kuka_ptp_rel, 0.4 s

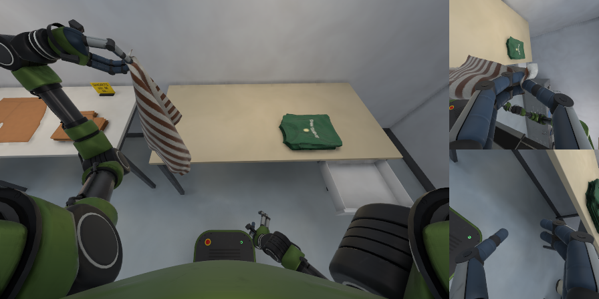R joints -45 -51 122 6 -51 71, 230 -165 853, 70 -8 -71, 56 -56 61, 52, tips 0 -35 145, 12 34 147, -12 34 146. L joints 34 48 102 119 -95 135, 555 281 1470, 29 -83 -47, -20 -53 82, 0, tips 0 5 142, 12 -7 145, -12 -5 143. Torso joints 722. Base. Head 0 57. Camera 103 4 1714, 54 0 -84, 0 -100 0

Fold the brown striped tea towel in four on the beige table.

R: PTP_REL {A1 0.19, A2 0.08, A3 -0.01, A4 0.09, A5 -0.13, A6 -0.22}
R: GRIP(52.5)
L: PTP_REL {A1 -0.01, A2 0.03, A3 -0.19, A4 -0.02, A5 -0.06, A6 -0.11}
SET_base({forward 5.8, left 53.6, turn_left -0.49})
